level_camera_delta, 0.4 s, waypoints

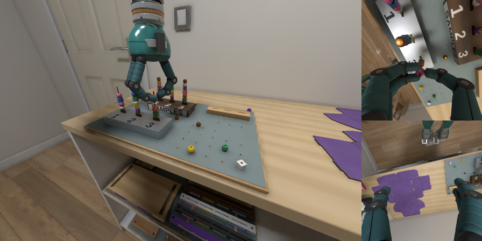R 292 -197 35, 0 100 0, -83 0 56, 126, tips 0 -75 146, 12 74 147, -12 74 147. L -63 99 287, -2 100 -4, 75 4 66, 7, tips 0 13 129, 12 -10 130, -12 -10 131. Base. Head 34 29. Camera 191, 0 48 88, 100 0 0

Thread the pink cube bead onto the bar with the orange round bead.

R500500500i500500500m500500500 L499517501500456500498t500500499i500500500m500502499
